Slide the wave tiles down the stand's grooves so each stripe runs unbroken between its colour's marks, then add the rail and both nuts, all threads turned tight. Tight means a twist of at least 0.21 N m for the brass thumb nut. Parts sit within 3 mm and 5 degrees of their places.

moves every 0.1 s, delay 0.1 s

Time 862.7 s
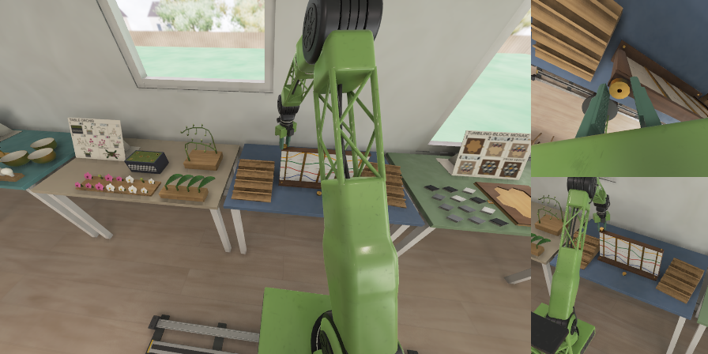C544 R527647458500600500573500569036e538510370

R500500500500459500500
R500500500500458500500
R500500500500458500500
R500500500500459500500
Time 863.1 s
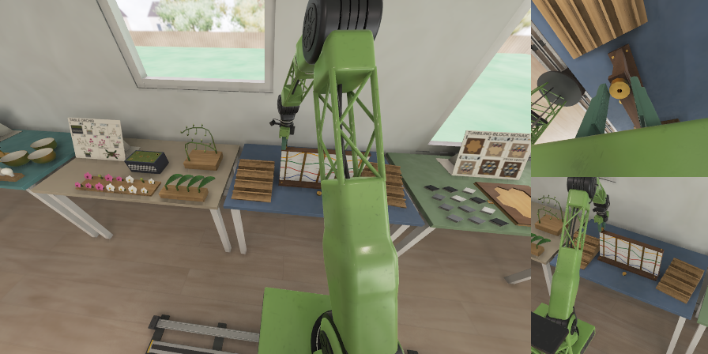C544 R527647458500600500519500598036e538509370

R500500500500459500500
R500500500500459500500
R500500500500458500500
R500500500500458500500
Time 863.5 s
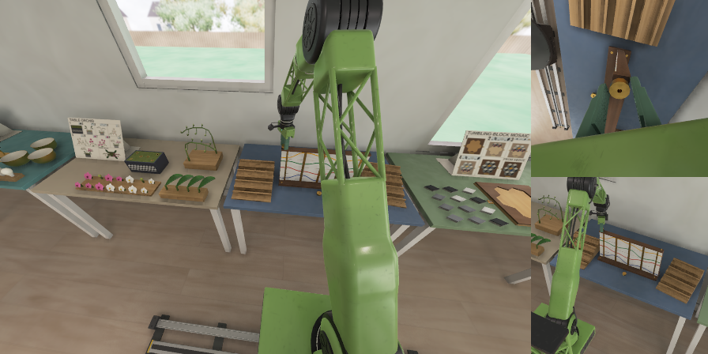C544 R527647458500600500458500591036e538509370

R500500500500459500500
R500500500500459500500
R500500500500459500500
R500500500500458500500
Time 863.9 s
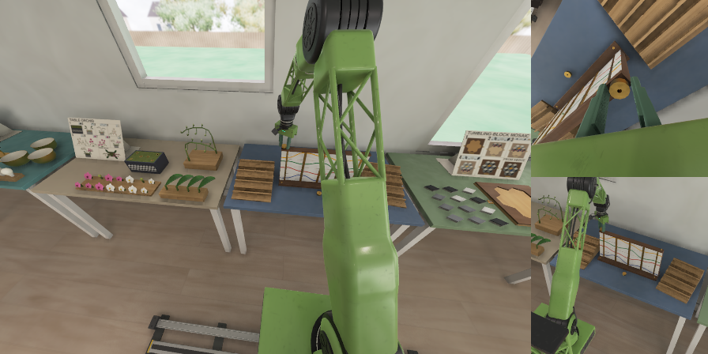C544 R527647458500600500413500549036e538509370

R500500500499458500500
R500500500499459500500
R500500500500459500500
R500500500500459500500
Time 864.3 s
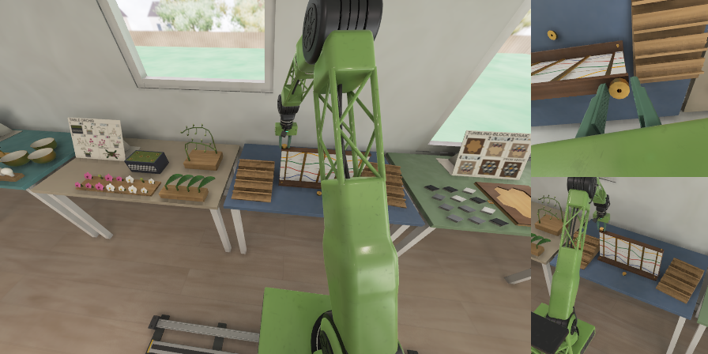C544 R527647458500600500401500489036e538510370

R500500500500459500500
R500501500500458500500
R500500500500458500500
R500500500500459500500
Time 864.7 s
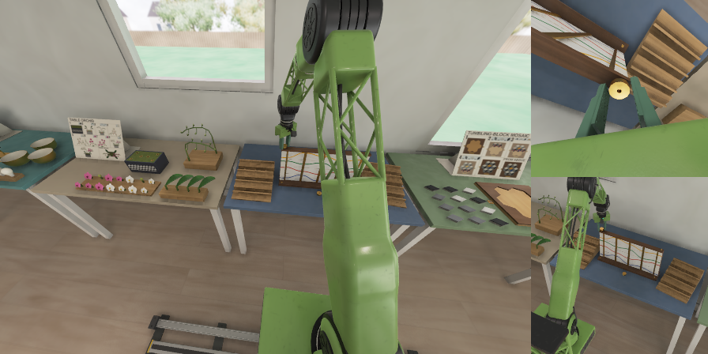C544 R527647458500600500426500433036e538510370

R500500500500459500500
R500499500500458500500
R500500500500458500500
R500500500500459500500
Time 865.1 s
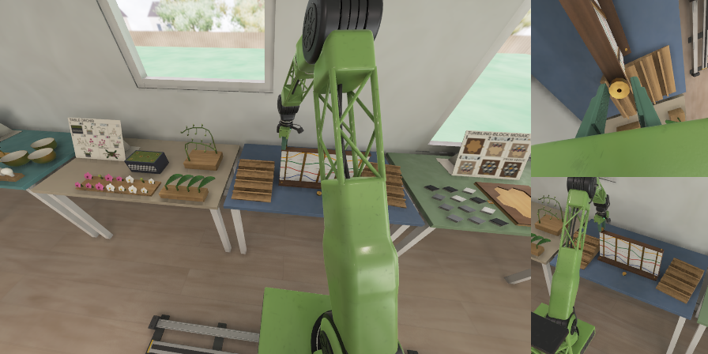C544 R527647458500600500479500402036e538509370

R500500500500459500500
R500500500500459500500
R500500500500459500500
R500500500500458500500
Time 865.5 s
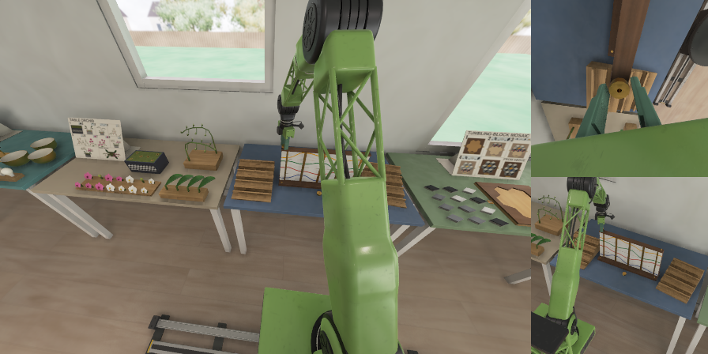C544 R527647458500600500540500408036e538509370

R500500500500458500500
R500500500500459500500
R500500500500459500500
R500500500500460500500
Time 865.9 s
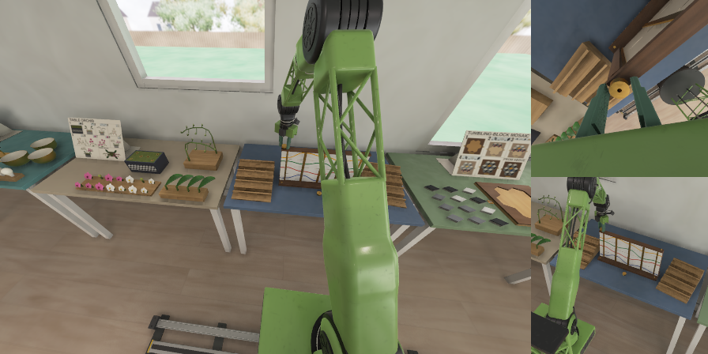C544 R527647458500600500586500449036e538509370

R500500500500468500500
R500500500500479500484
R500500500500489500500
R500500500500499500500
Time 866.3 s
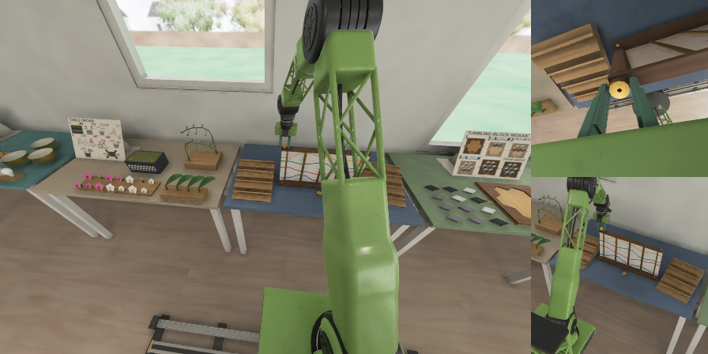C544 R527647458500600500599500488029e538509370

R500500500500517500500
R500500500500533500500
R500500500500540500500
R500500500500541500500
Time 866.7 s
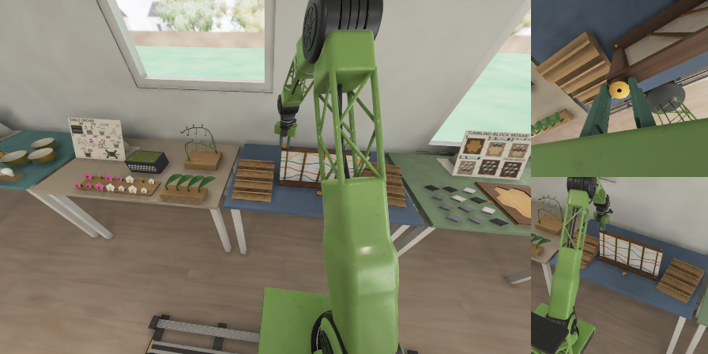C544 R527647458500600500591500458029e538509370

R500500500500542500500
R500500500500542500500
R500500500500541500500
R500500500500541500500
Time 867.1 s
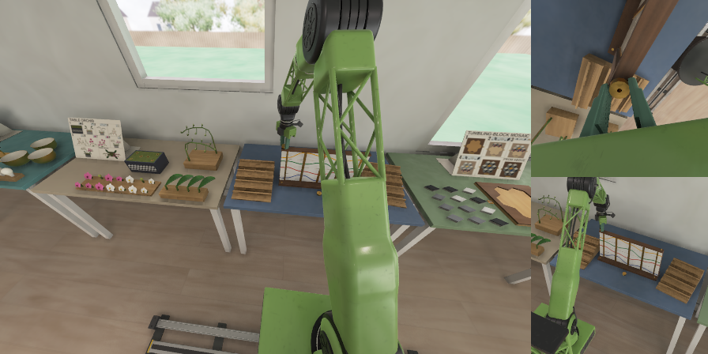C544 R527647458500600500549500413029e538509370

R500500500500542500500
R500500500500542500500
R500500500500541500500
R500500500500541500500
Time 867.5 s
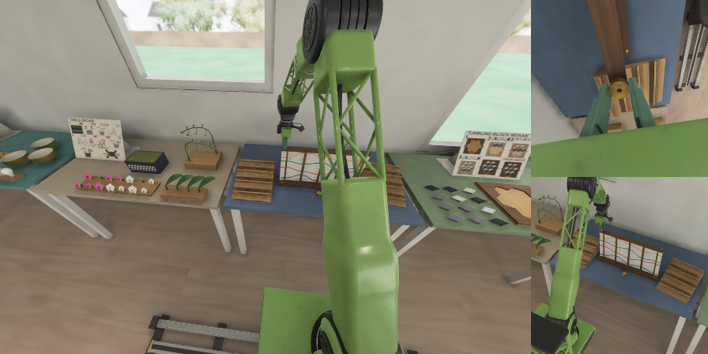C544 R527647458500600500489500401029e538510370

R500500500500542500500
R500500500500542500500
R500500500500541500500
R500500500500541500500
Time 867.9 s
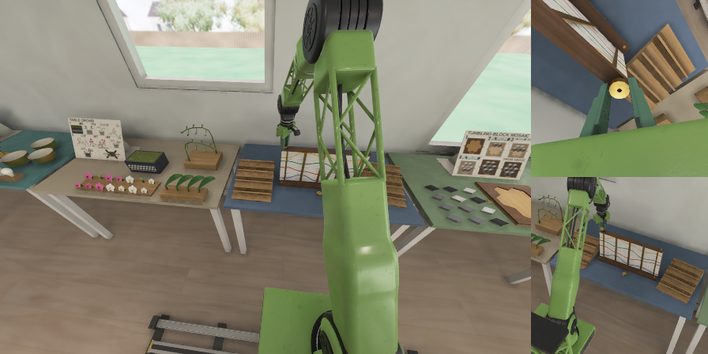C544 R527647458500600500433500426029e538510370

R500500500500542500500
R500500500500542500500
R500500500500541500500
R500500500500541500500
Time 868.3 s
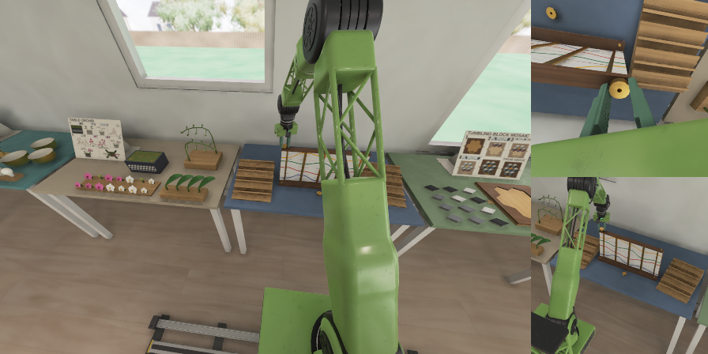C544 R527647458500600500402500479029e538510370

R500500500500542500500
R500500500500542500500
R500500500500541500500
R500500500500541500500
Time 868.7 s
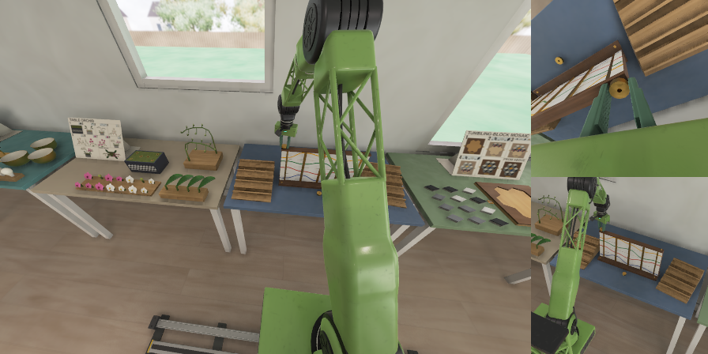C544 R527647458500600500408500540029e538510370

R500500500500542500500
R500500500500542500500
R500500500500541500500
R500500500500541500500
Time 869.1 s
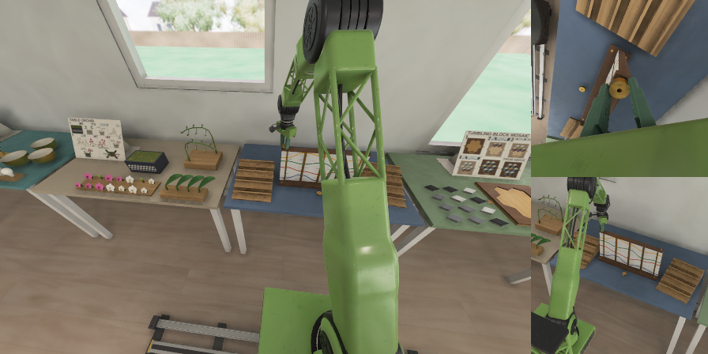C544 R527647458500600500449500586029e538509370

R500500500500542500500
R500500500500542500500
R500500500500541500500
R500500500500541500500
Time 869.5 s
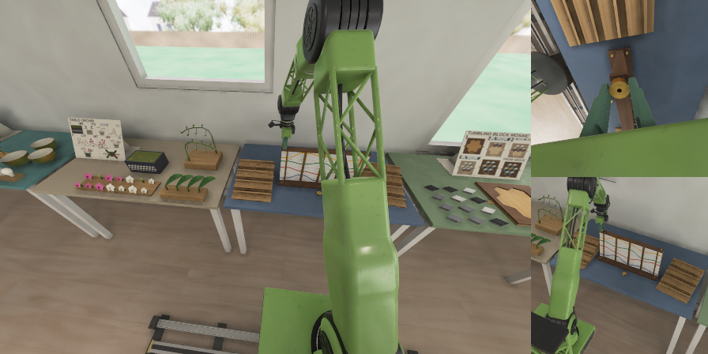C544 R527647458500600500509500600029e538509370

R500500500500542500500
R500500500500542500500
R500500500500541500500
R500500500500540500500
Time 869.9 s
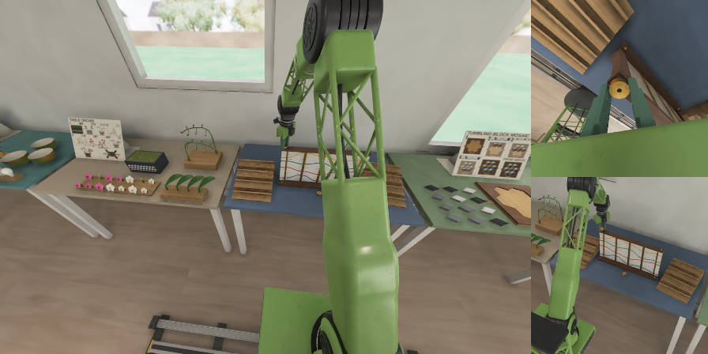C544 R527647458500600500565500576029e538509370

R500500500500532500500
R500500500500521500510
R500500500500511500507
R500500500500504500500
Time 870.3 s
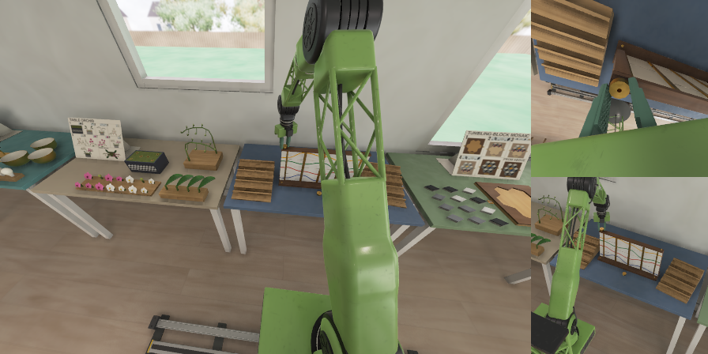C544 R527647458500600500590500543034e538509370

hold
hold
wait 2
R500500500500483500500
R500500500500466500500
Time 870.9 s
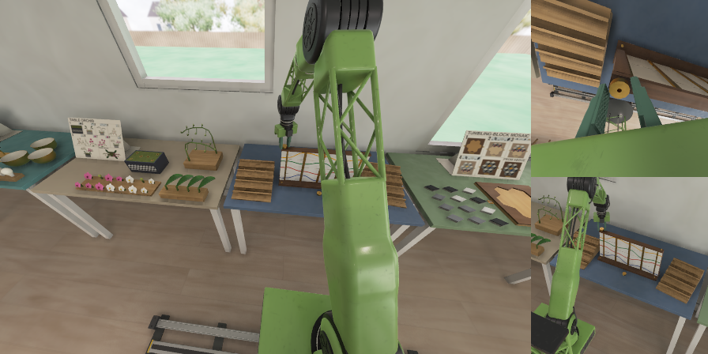C544 R527647458500600500590500544036e538509370

R500500500500459500500
R500500500500458500500
R500500500500458500500
R500500500500459500500
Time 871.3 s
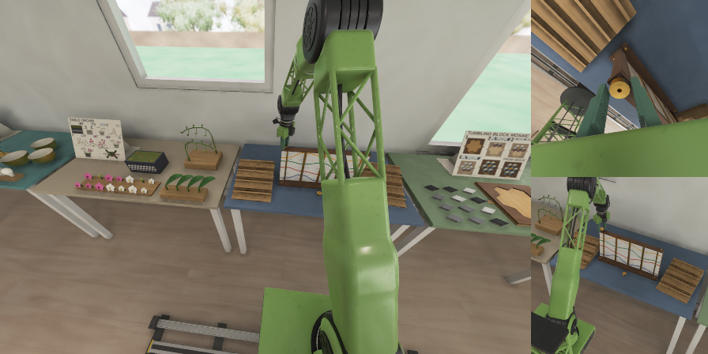C544 R527647458500600500548500588036e538509370

R500500500500459500500
R500500500500459500500
R500500500500459500500
R500500500500458500500
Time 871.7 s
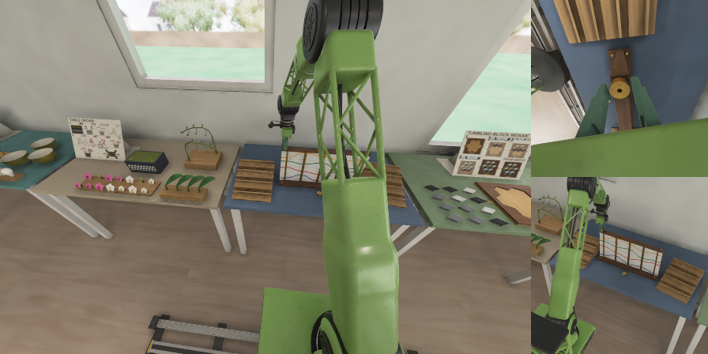C544 R527647458500600500488500599036e538509370

R500500500500458500500
R500500500500459500500
R500500500500459500500
R500500500500458500500
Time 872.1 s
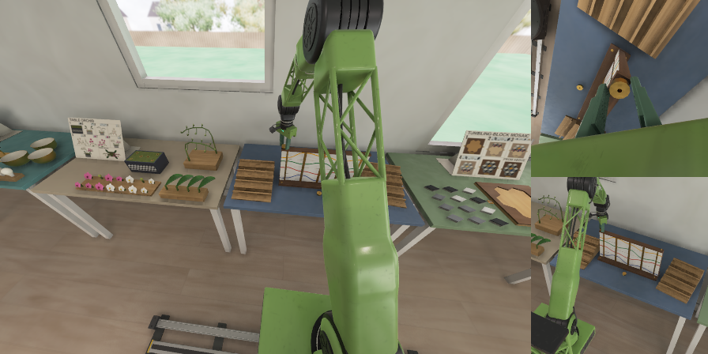C544 R527647458500600500432500574036e538509370

R500500500500458500500
R500500500500459500500
R500500500500459500500
R500500500500459500500
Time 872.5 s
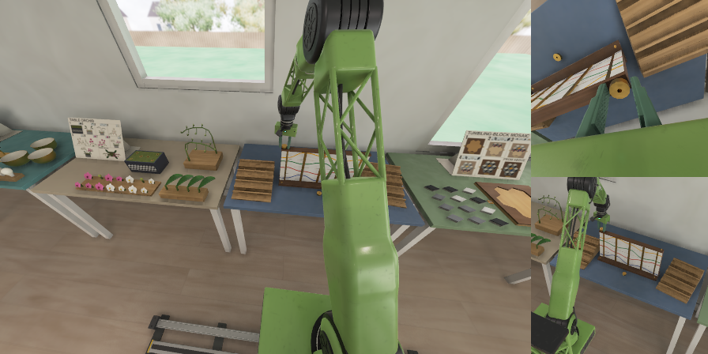C544 R527647458500600500402500520036e538509370

R500500500500459500500
R500500500500458500500
R500500500500458500500
R500500500500459500500
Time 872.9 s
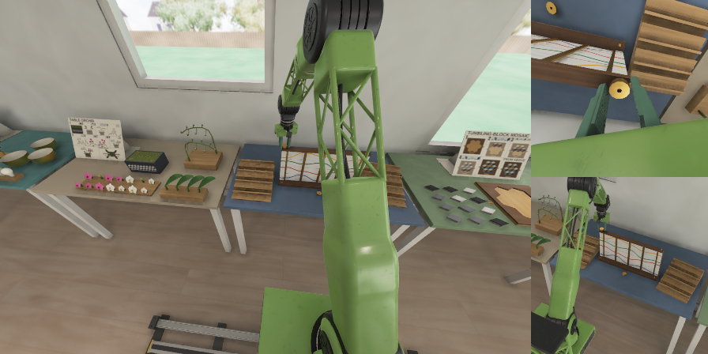C544 R527647458500600500409500459036e538509370

R500501500500459500500
R500500500500458500500
R500500500500458500500
R500500500500459500500
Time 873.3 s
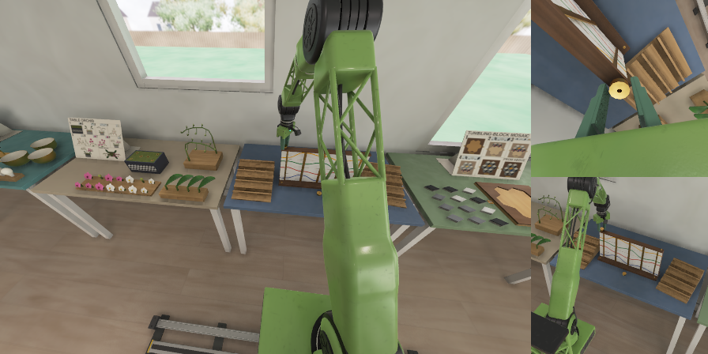C544 R527647458500600500450500413036e538510370

R500500500500459500500
R500500500500459500500
R500500500500459500500
R500500500500458500500
